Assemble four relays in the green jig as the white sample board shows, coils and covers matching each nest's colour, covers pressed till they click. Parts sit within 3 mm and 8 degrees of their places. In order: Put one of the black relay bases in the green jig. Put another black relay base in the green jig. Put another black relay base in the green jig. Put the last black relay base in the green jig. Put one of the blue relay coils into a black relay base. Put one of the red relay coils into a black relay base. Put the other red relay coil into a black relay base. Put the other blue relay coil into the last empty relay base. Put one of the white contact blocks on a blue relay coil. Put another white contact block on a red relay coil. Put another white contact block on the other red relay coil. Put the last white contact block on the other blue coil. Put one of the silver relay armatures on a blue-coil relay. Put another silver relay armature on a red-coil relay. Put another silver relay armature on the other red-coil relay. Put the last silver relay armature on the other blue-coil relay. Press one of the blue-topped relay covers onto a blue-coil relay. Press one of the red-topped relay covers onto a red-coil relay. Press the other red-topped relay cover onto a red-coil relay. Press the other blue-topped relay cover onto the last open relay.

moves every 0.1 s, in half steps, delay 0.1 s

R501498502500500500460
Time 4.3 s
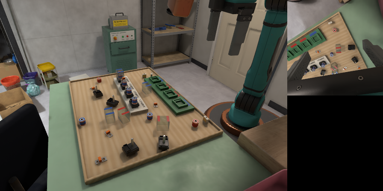C532 R549534363500600500512500401110

R494516499500498500460
R485544494500496500460
R461572484500490500469
R435590472500484500500
R405598459500480500500
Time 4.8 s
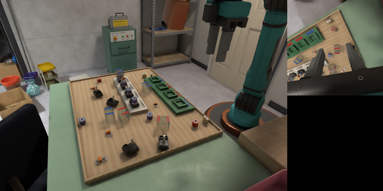C532 R545542361500600500516500401045

R385602449500474500500
R375600445500472502500
R372598444498470501500
R372598444498470501500
R370598444498470501500
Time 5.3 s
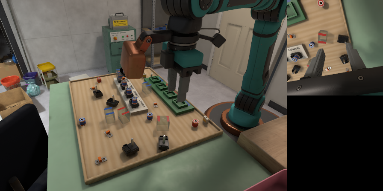C532 R519565349500600500535500406045

R377596448500472502500
R389592450500476500500
R413576460500480500500
R439556473500486502500
R466532488500492502500
